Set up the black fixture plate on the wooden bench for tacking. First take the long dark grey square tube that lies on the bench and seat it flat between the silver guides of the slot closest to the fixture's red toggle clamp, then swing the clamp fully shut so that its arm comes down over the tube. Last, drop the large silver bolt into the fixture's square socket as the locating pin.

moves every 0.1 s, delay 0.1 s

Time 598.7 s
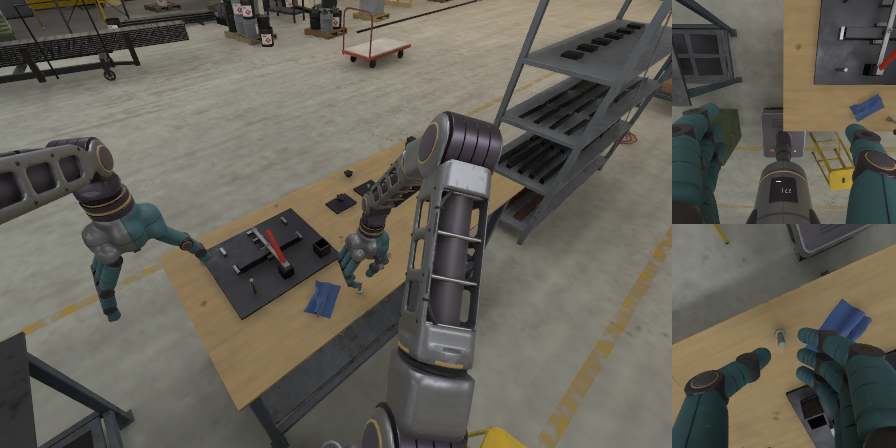C544 R526743430491600498404491473042t500463732i537534734m500534734r463534734e553569363 L386663370499600500578500563202t500620732i537383734m500383734r463383734e411543265

hold
hold
R500498499
hold
R500499499
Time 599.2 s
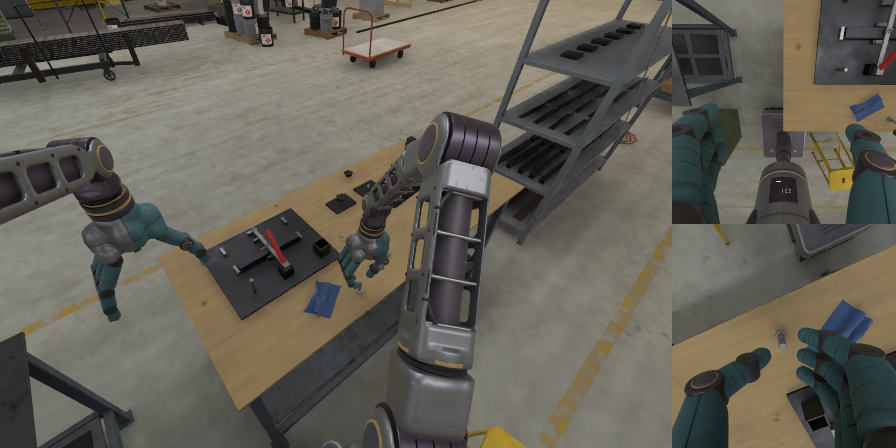C544 R526743430492600498404492473042t500463732i537534734m500534734r463534734e552569363 L386663370499600500578501563202t500620732i537383734m500383734r463383734e411543265

R499499499
hold
hold
hold
R500506498t500504500i500496500m500495500r500496500
R500514498
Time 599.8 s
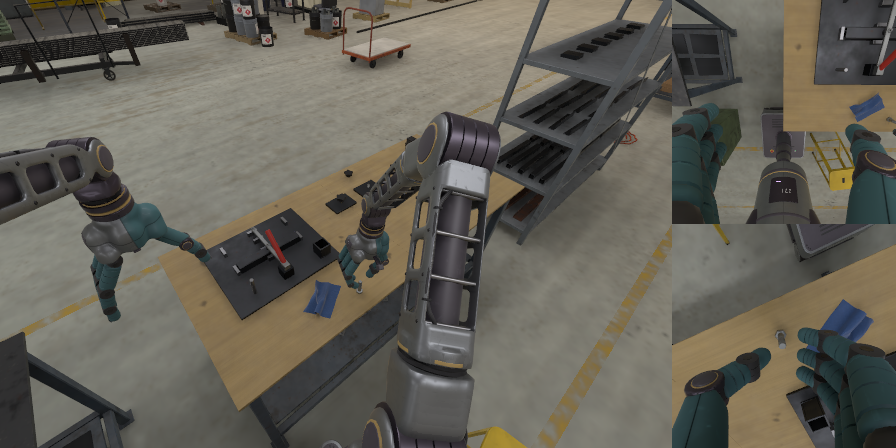C544 R526743430492600498404492473042t500463732i537534734m500534734r463534734e552569364 L386663370499600500578501563202t500620732i537383734m500383734r463383734e411543265

R501518498t500504500m500495500r500496500
R500517499t500504500i500496500m500495500r500496500
R500514498t500504500i500496500m500495500r500496500
R500509498t500504500m500495500r500496500
R500503498t500504500i500496500m500495500r500496500
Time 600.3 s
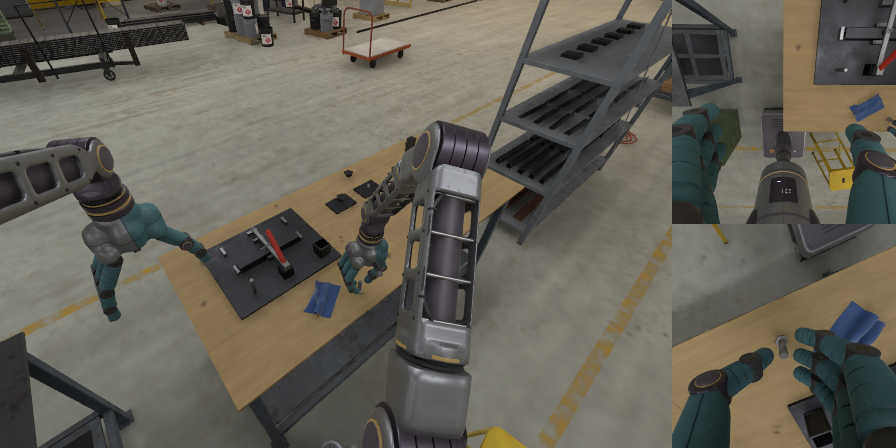C544 R526753430492600497404491473030t500469732i537529734m500527734r463528734e552575368 L386663370499600500578501563202t500620732i537383734m500383734r463383734e411543265

Rt500504500i500496500m500495500r500496500
Rt500504500m500495500r500496500
Rt500504500i500496500m500495500r500496500
Rt500504500i500496500m500495500r500496500
Rt500504500m500495500r500496500
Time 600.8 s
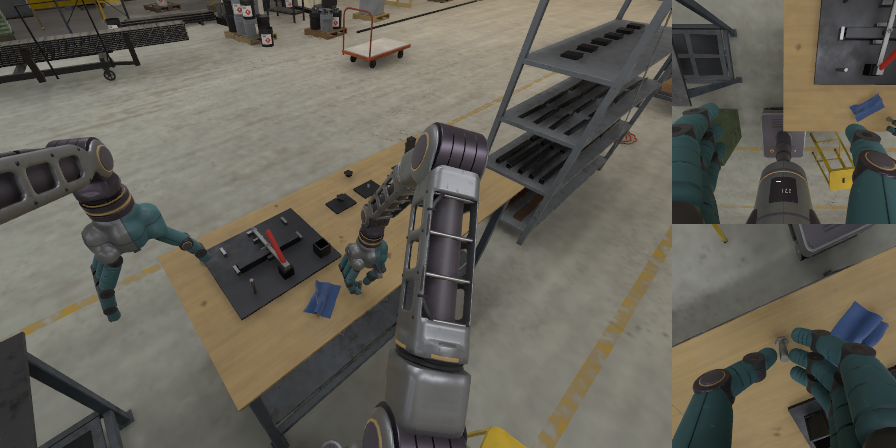C544 R526754430492600498404492473017t500474731i537524734m500520735r463523734e552576369 L386663370499600500578500563202t500620732i537383734m500383734r463383734e411543265

Rt500504500i500496500m500495500r500496500
Rt500499500i500496500m500500499r500496500
Rm500500499r500496500
Ri500496500r500496500
Ri500496500r500496500
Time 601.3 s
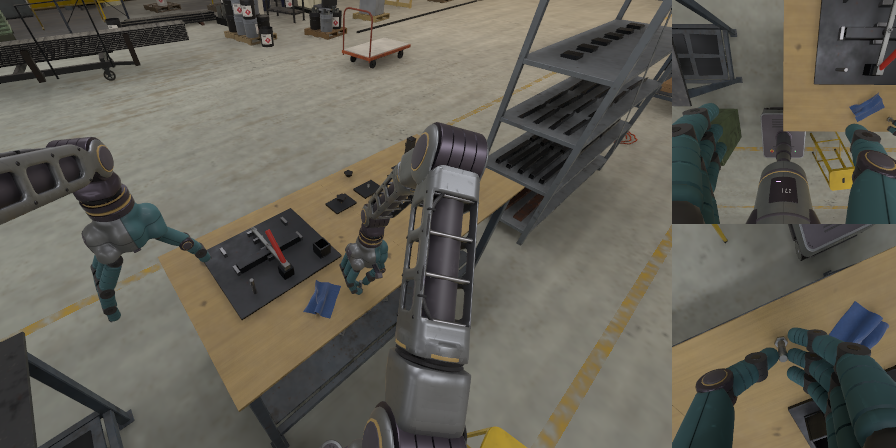C544 R526754430492600498404492473013t500476732i537518734m500518735r463517734e552576369 L386663370499600500578501563202t500620732i537383734m500383734r463383734e411543265

Rr500495500
Ri500496500r500495500
Ri500496500r500495500
Rr500497500
Ri500501500r500501500
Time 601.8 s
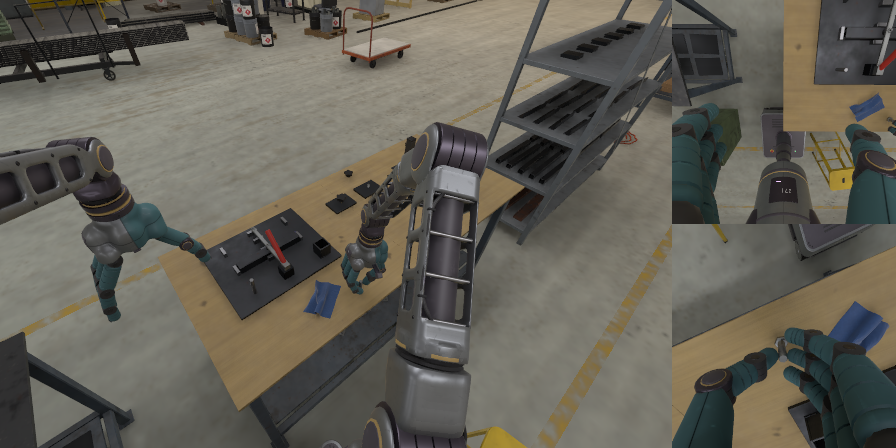C544 R526754430492600498404492473014t500475732i537513734m500518734r463510734e552576369 L386663370499600500578501563202t500620732i537383734m500383734r463383734e411543265

Rt500504498i500500499m500498499r500499499
Rt500509497i500498498m500495498r500497498
Rt500512496i500495498m500494498r500495498
Rt500510497
Rt500508497m500493497r500497499
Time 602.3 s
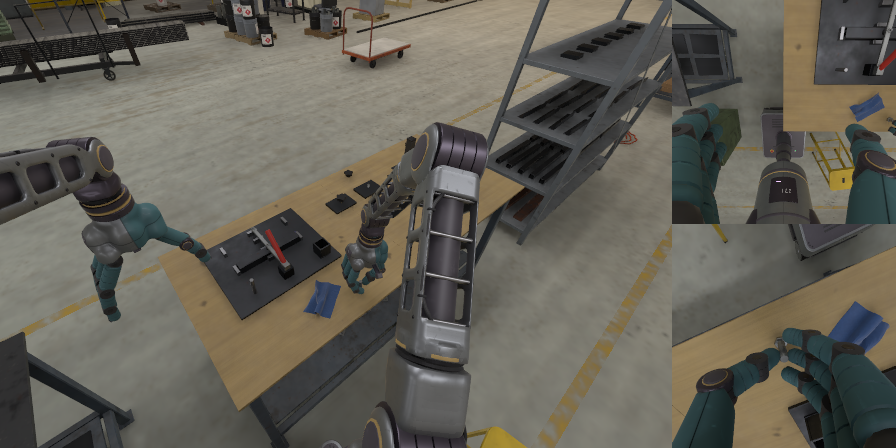C544 R526754430492600498404492473010t500480730i537509732m500518734r463506733e552576369 L386663370499600500578501563202t500620732i537383734m500383734r463383734e411543265

Ri500498500m500491497
Rm500490497r500498500
hold
hold
R499484500t500507498m500489497
R496471503i500499500
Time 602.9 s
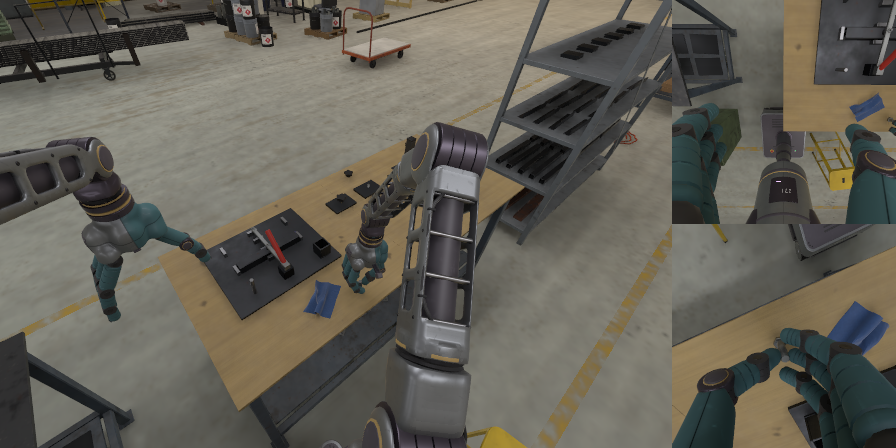C544 R526754430492600498404492473009t500481730i537506732m500519735r463504732e552576369 L386663370499600500578501563202t500620732i537383734m500383734r463383734e411543265

R488463514m500489496
R479465524
R472474533t500508497i500499500m500488496r500499500
R469484538
R468489539
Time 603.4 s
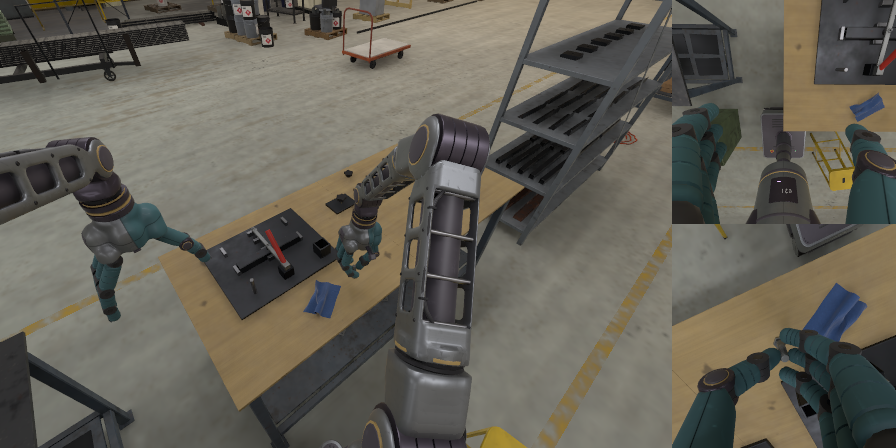C544 R518738440492600498404491473009t500480731i537506732m500518735r463503732e548571367 L386663370499600500578500563202t500620732i537383734m500383734r463383734e411543265

R467489539
R468488538
R468487538
R468487538
R468488538502500501500
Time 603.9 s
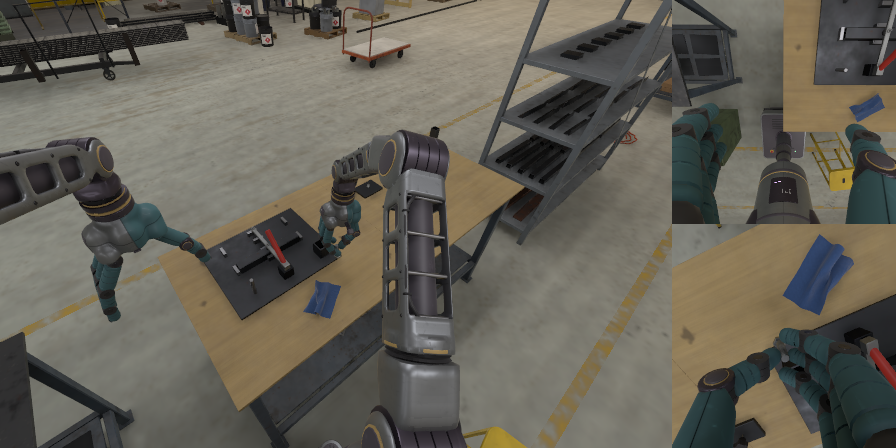C544 R502733462492600496404491473009t500480731i537505732m500518736r463503732e537584375 L386663369499600500578501563202t500620732i537383734m500383734r463383734e411543264

R471490534
R476495529
R484506519
R492517509
R497522502
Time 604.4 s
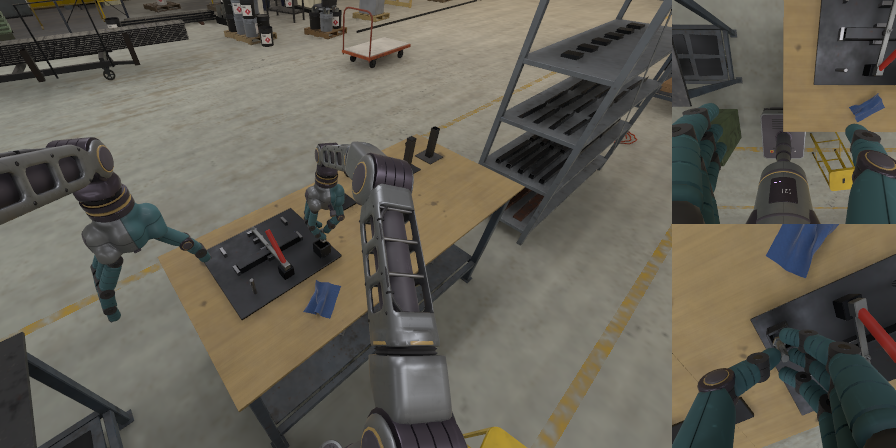C544 R488731479492600496404491473009t500480731i537505732m500518736r463503732e526601383 L386663369499600500578500563202t500620732i537383734m500383734r463383734e412543264

R499521499
R501517498
R501514498m500487495r500499500
R501512498
R500510498
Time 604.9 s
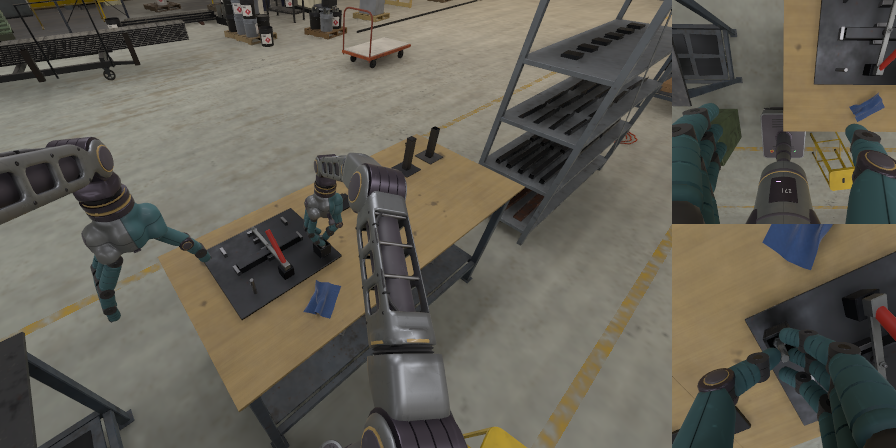C544 R487742480491600497404491473009t500480731i537505732m500518736r463502732e524608385 L386663369499600500578501563202t500620732i537383734m500383734r463383734e412543264

R500505498
hold
hold
hold
hold
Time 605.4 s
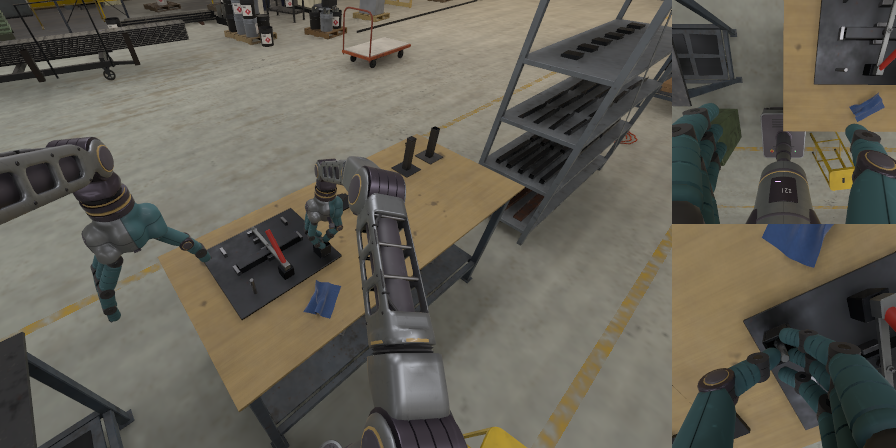C544 R487746480491600497404491473009t500480731i537505732m500518735r463502732e524609386 L386663369499600500578501563202t500620732i537383734m500383734r463383734e412543264

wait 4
R500498497t500504499m500493498
Rt500500501m500499500
R500498498t500499500i500501500m500501500r500501500
R500495499t500499499i500502500m500502499r500502500
R500484498t500498499i500503500m500502499r500503500
